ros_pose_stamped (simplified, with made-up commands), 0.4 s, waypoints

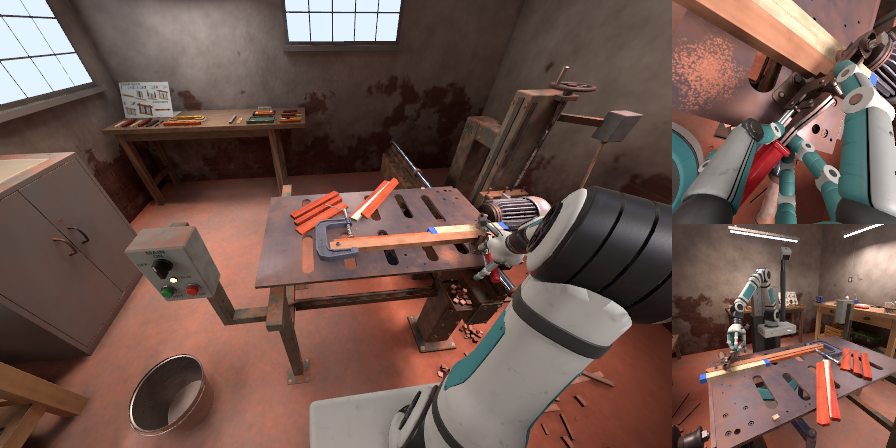R 492 -411 48, 49 -22 -84, -47 -88 -5, 7, tips 0 -12 147, 89 -29 145, 5 6 145, -4 13 144, -89 -29 145. Base. Head -7 40. Camera 28 174 630, 76 -9 -64, -12 -99 0
pose: {position: {x: 0.4916, y: -0.4110, z: 0.0479}, orientation: {x: 0.931, y: -0.238, z: 0.275, w: 0.046}}
gripper: {position: 0.0066}
thumb: {thumb_x: 0.0000, thumb_y: -0.0121, thumb_z: 0.1465}
index: {index_x: 0.0887, index_y: -0.0291, index_z: 0.1447}
middle: {middle_x: 0.0053, middle_y: 0.0064, middle_z: 0.1454}
ring: {ring_x: -0.0037, ring_y: 0.0130, ring_z: 0.1436}
little: {little_x: -0.0887, little_y: -0.0285, little_z: 0.1449}
base: {forward: 0.0000, left: 0.0000, turn_left: 0.000}
head: {pan: -0.122, tilt: 0.697}

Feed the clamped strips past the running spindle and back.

pose: {position: {x: 0.4274, y: -0.4100, z: 0.0485}, orientation: {x: 0.932, y: -0.238, z: 0.270, w: 0.046}}
gripper: {position: 0.0074}
thumb: {thumb_x: 0.0000, thumb_y: 0.0147, thumb_z: 0.1265}
index: {index_x: 0.0888, index_y: -0.0292, index_z: 0.1447}
middle: {middle_x: -0.0081, middle_y: -0.0123, middle_z: 0.1293}
ring: {ring_x: 0.0034, ring_y: -0.0047, ring_z: 0.1310}
little: {little_x: -0.0887, little_y: -0.0287, little_z: 0.1449}
base: {forward: -0.0008, left: 0.0001, turn_left: -0.001}
